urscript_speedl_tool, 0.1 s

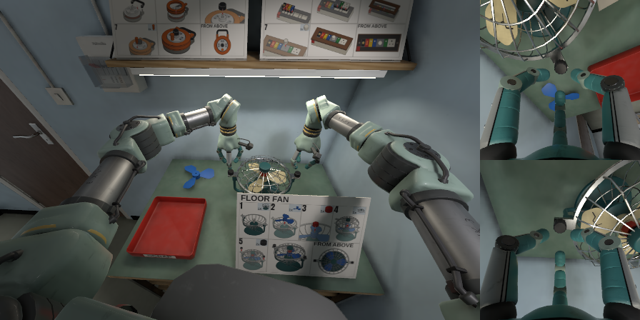R 257 459 502, 0 100 0, -87 0 49, 37, tips 0 -27 146, 23 13 146, -23 13 146. L -43 459 513, 0 100 0, 1 0 -100, 36, tips 0 27 147, 23 -13 147, -23 -13 147. Base. Head 13 41. Camera 1544, 0 66 75, 100 0 0

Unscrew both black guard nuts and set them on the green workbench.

speedl(in_tool([0.012, -0.008, 0.047, 0.00, 0.00, 0.00]), a=5) # right
rq_move(188) # right
set_thumb([0.000, 0.000, 0.000]) # right
set_index([0.000, 0.000, 0.000]) # right
set_middle([0.000, 0.000, 0.000]) # right
speedl(in_tool([-0.001, 0.003, 0.043, 0.00, 0.00, 0.00]), a=5) # left
rq_move(190) # left
set_thumb([0.000, 0.000, 0.000]) # left
set_index([0.000, 0.000, 0.000]) # left
set_middle([0.000, 0.000, 0.000]) # left
set_base([0.000, 0.000, 0.00])
set_head([0.00, 0.00])
